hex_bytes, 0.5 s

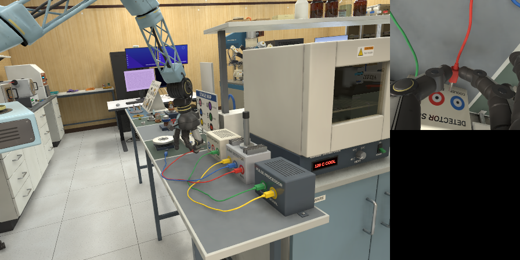R -39 391 1105, 12 99 10, -61 0 79, 8, tips 0 -16 174, 30 94 176, 0 15 176, -30 95 176. Camera 1308, -2 27 96, 100 8 0

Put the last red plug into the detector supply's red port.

71775284482780697FFFF8007EA817800800800800824819800800800
